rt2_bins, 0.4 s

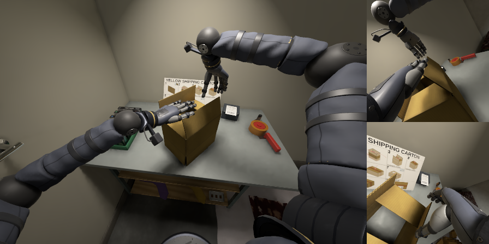R 577 -315 1126, -8 11 -99, 42 -90 -13, 90, tips 15 -6 125, 21 99 126, 4 99 125, -13 100 122, -28 98 106. L 493 -141 1047, 19 -48 -86, -37 78 -51, 30, tips 55 -104 74, 27 -144 97, 5 -153 102, -17 -142 101, -40 -125 84. Base. Head -19 41. Camera 130 -27 1397, 71 -24 -66, -33 -95 0

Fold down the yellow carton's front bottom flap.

0 170 191 101 133 127 138 17 128 128 128 128 128 128 128 128 128 128 128 128 128 128 128 110 111 126 135 105 177 177 128 128 128 128 128 128 128 128 128 128 128 128 128 128 128 128 128 128 128 128
